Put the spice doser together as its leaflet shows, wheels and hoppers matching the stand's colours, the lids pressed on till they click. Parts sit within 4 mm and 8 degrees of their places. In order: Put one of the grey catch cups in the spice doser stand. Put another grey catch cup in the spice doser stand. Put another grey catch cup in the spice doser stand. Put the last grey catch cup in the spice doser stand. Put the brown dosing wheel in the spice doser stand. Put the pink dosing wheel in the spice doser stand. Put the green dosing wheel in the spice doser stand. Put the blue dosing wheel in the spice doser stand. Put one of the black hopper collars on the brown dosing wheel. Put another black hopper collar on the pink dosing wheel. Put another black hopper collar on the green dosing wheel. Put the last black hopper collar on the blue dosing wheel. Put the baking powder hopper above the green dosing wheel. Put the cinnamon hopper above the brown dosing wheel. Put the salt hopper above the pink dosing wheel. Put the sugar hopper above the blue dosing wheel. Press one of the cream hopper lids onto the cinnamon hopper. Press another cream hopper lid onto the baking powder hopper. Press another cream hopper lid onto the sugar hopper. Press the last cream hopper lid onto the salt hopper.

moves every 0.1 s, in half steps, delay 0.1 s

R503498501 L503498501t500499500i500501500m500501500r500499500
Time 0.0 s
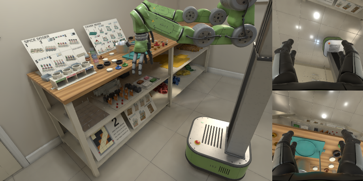C532 R518587560500600500453500412126t518426647i518574647m482574647r482426647e592539543 L505587449500600500548500588126t518574647i518426647m482426647r482574647e578550444

R509498504t500506500i500494500m500494500r500506500 L504500507500508500500t500494500i500506500m500506500r500494500
R517500509t500512500i500489500m500489500r500511500 L508502516500522500500t500488500i500512500m500512500r500488500
R525502515501502502500t500511500i500489500m500489500r500511500 L511506526499540498500t500489500i500512500m500512500r500488500
R536502521501504502500t500509499i500489499m500489499r500510499 L513506534496556498500t500491500i500511500m500511500r500489500
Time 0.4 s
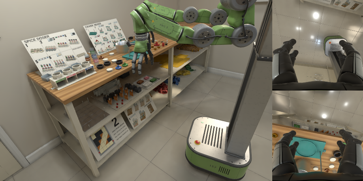C532 R519587561500600500453500412114t518435647i518565647m482565647r482435647e593540543 L505587451500600500556500583114t518565647i518435647m482435647r482565647e578550444

R544502527501506502500t500506500i500489500m500489500r500511500 L514508538496570498500t500494500i500511500m500511500r500489500
R549502531501508502500t500505500i500489500m500489500r500511500 L512508539496580498500t500495500i500511500m500511500r500489500
R552502532500508500500t500506500i500488500m500488500r500512500 L513510537496586498500t500495500i500511500m500511500r500489500
R551502530500508500500t500507500i500489500m500489500r500511500 L512508535495586499500t500493500i500511500m500511500r500489500
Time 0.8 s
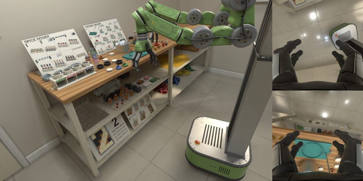C532 R528587567498600501448500414093t518443647i518552647m482552647r482448647e600544545 L507589458501600496590500544092t518556647i518448647m482448647r482552647e578553447

R551504530501508502500t500508500i500489500m500489500r500511500 L512508535495586499500t500492500i500511500m500511500r500489500
R551504530501508502500t500508500i500488500m500488500r500512500 L512508532495586499500t500491500i500512500m500512500r500488500
R552504532503510501500t500508500i500488500m500488500r500512500 L511506531496586500500t500491500i500512500m500512500r500488500
R552502532503510501500t500509500i500488500m500488500r500512500 L511508531496586500500t500491500i500512500m500512500r500488500
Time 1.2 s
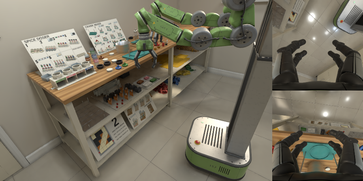C532 R537588573497600501444499417069t518453647i518539647m482539647r482461647e608548546 L509591465499600492599500485069t518547647i518461647m482461647r482539647e579556450

R552504532503510501500t500509500i500488500m500488500r500512500 L511508531497586502500t500492500i500512500m500512500r500488500e512518509
R551504530501510502500t500511500i500488500m500488500r500512500 L512508528495586503500t500490500i500512500m500512500r500488500e519512505
R551504530501512502500t500512500i500494500m500494500r500506500 L512506528496586505500t500488500i500506500m500506500r500494500e522510501
R549502531503512501500t500512500i500495500m500495500r500505500e518506503 L512506528498588504500t500488500i500505500m500505500r500495500e517516501
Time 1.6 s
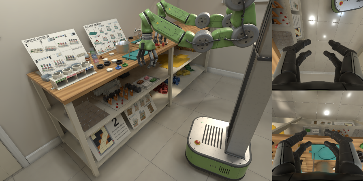C532 R547589580495600503438499422044t518465647i518525647m482525647r482475647e616551547 L511593471492599492572500431044t518535647i518475647m482475647r482525647e583559451

R549502531503510501500t500509500i500499500m500499500r500501500e533504501 L510506529498588504500t500491500i500502500m500502500r500498500e517518501
R551504530504508502500t500508498i500485496m500485496r500515496 L510508529499588505500t500492497i500515495m500515495r500485495
R551504530502508503500t500502500i500499500m500499500r500502500 L511508531499586505500t500497500i500501500m500501500r500499500e519516496
R551504530501510502500t500505499i500494498m500494498r500506498 L513510530499586505500t500495499i500506498m500506498r500494498
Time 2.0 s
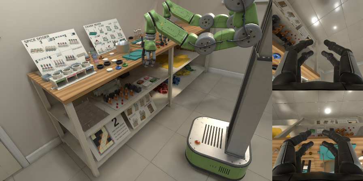C532 R557590586494600506432500426024t518477646i518517645m482517645r482483645e624553547 L513595477485599497519500402023t518523646i518484645m482484645r482516645e586563451

R551502530502508499500t500501501i500506502m500506502r500494502 L512508532500588504500t500487497i500514495m500514495r500487495
R551504530502508499500i500504501m500504501r500496501 L512510532503588505500t500499500i500496501m500496501r500504501
R544504527503506501500 L512510535503580505500
R539502523501506502500e516518504 L511510533502570503500e501512502
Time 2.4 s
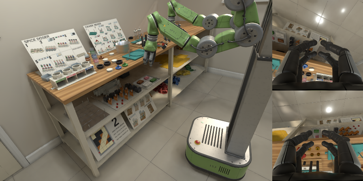C532 R567591593493600507428500431025t518478647i518520647m482520647r482480647e630555547 L515597484483598508459500409013t518516645i518488644m482488644r482513644e589567451

R532500518 L509506530502556503500t500503501
R525502515 L507506524501542502500
R515500510502502499500 L505502516501526502500
L504502507r500501500
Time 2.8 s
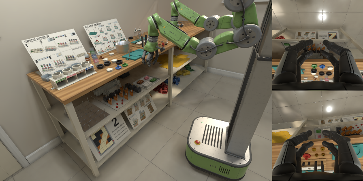C532 R573591597492599507427499432026t518478647i518521647m482521647r482479647e633558547 L516598490485598514429500430026t518521646i518480646m482479646r482520646e589569451

hold
hold
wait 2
L502498496
R503498498
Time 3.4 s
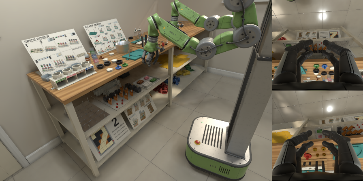C532 R573592597493599508426500433026t518478647i518521647m482521647r482479647e634558547 L516599491486598515427500431026t518521646i518479646m482479646r482521646e589570452

hold
hold
hold
R502498499 L502498499
R502490499e500490500 L502490499e497498502
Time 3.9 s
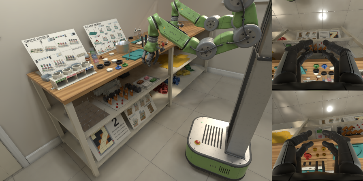C532 R574591597493599508426500433026t518478647i518521647m482521647r482479647e634558547 L517599491486598515427500431026t518521646i518479646m482479646r482521646e589570451

R502474499e498478501 L502476499e495488503
R502466499e498472501 L502466499e497476502
R502466499e498472501 L502466499e498472501
R503470498e498472501 L502470499e498472501
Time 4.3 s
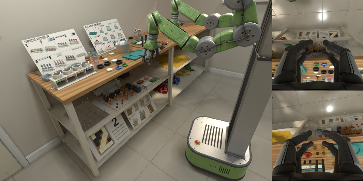C532 R573587597493599508426500432026t518478647i518521647m482521647r482479647e634554547 L516595491485598515427500431026t518521646i518479646m482479646r482521646e588567452

R502472499e498474501 L502472499e498474501
R501472497e498474501 L502472499e500474500
R501474497e498474501 L502472499e500474500
R502472499e500472500 L502472499e500474500
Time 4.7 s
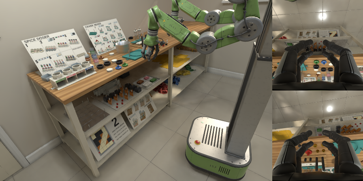C532 R573582597493599508426500433026t518478647i518521647m482521647r482479647e634548547 L517589491485598515427500431026t518521646i518479646m482479646r482521646e588562452

R502472499e498472501 L502472499e500474500
R502470499e498472501 L502472499e500472500
R502470499e498474501 L502472499e500472500
R502472499e498474501 L502472499e500474500
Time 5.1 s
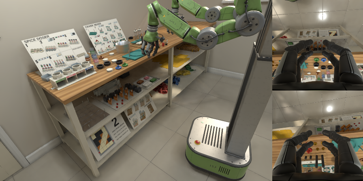C532 R573576597493599508426500433026t518478647i518521647m482521647r482479647e634543547 L517583491485598515427500431026t518521646i518479646m482479646r482521646e588556452

R503474498e500474500 L502472499e498474501
R503474498e500474500 L502472499e500474500
R502470499e498472501 L502472499e500474500
R502470499e498472501 L503472498e500474500
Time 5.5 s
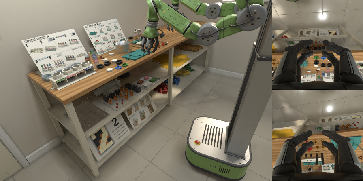C532 R574571597493599508426500433026t518478647i518521647m482521647r482479647e634537547 L516578491485598515427500431026t518521646i518479646m482479646r482521646e588550452

R502472499e498474501 L502472499e500474500
R502476499e498476501 L502474499e500476500
R502476499e498476501 L502476499e498476501
R502480499e500478500 L502480499e500480500
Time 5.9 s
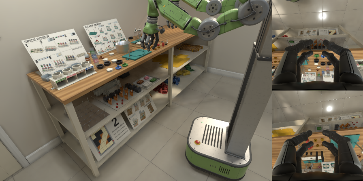C532 R574565597493599508426500433026t518478647i518521647m482521647r482479647e634532547 L517572491485598515427500431026t518521646i518479646m482479646r482521646e588545452

Re499486498 Le502486499
hold
hold
L501498497
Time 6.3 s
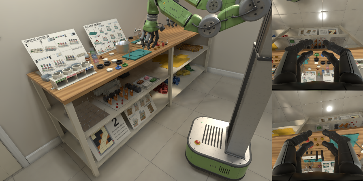C532 R574563597493599508426500433026t518478647i518521647m482521647r482479647e634529547 L517570491486598515427500431026t518521646i518479646m482479646r482521646e589542452

hold
hold
B504503501
B510507501
B517512502
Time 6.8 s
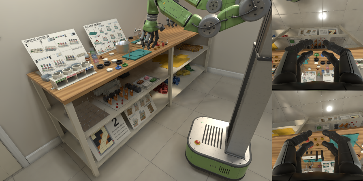C532 R573563597493599508426500432026t518478647i518521647m482521647r482479647e633529547 L516570491485598515427500431026t518521646i518479646m482479646r482521646e588542451

B523516503
R492500495 B529521505
B534525505
B539529506
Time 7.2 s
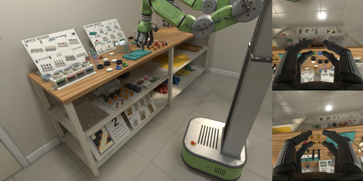C532 R562563595493599508427500432026t518478647i518521647m482521647r482479647e622529545 L506570488485598515428499431026t518521646i518479646m482479646r482521646e577542450

B544532506
B549535507
B553538507
B555541508
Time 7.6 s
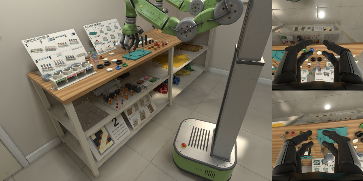C532 R538563590493599508428500431026t518478647i518521647m482521647r482479647e599529542 L484570483485598514429500429026t518521646i518479646m482479646r482521646e556542445

B558543509
B560544509
B561544509
B561544509
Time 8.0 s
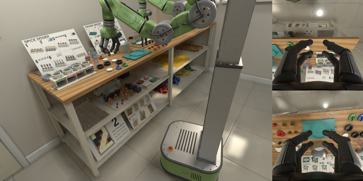C532 R506563583493599507430500429026t518478647i518521647m482521647r482479647e569529537 L455570475485598514431500428026t518521646i518479646m482479646r482521646e529542439

B561544509
B560544508
B559543508
B556541508
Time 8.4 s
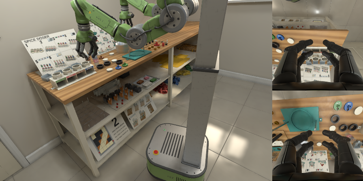C532 R473563575492599507431500427026t518478647i518521647m482521647r482479647e537529530 L424570465484598514433500426026t518521646i518479646m482479646r482521646e499542432

B554539508
B550536508
B546534507
B541530506
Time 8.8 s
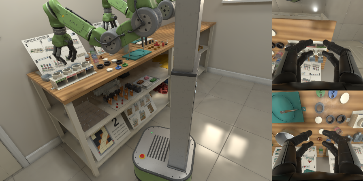C532 R444563567492599507433500426026t518478647i518521647m482521647r482479647e509529524 L397570456484598513434500424026t518521646i518479646m482479646r482521646e473542425

B536526505
B531522504
B525518503
B519514503
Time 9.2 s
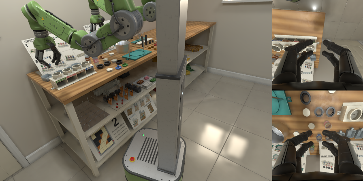C532 R424563562492599507434500425026t518478647i518521647m482521647r482479647e490529519 L379570450484598513436500423026t518521646i518479646m482479646r482521646e456542419

B512509502
hold
hold
hold
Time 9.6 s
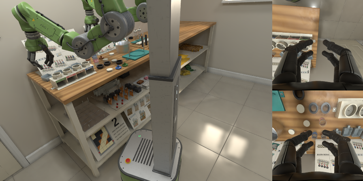C532 R416563559492599507435500424026t518478647i518521647m482521647r482479647e483529517 L372570447484598513436500423026t518521646i518479646m482479646r482521646e449542417

hold
hold
hold
hold
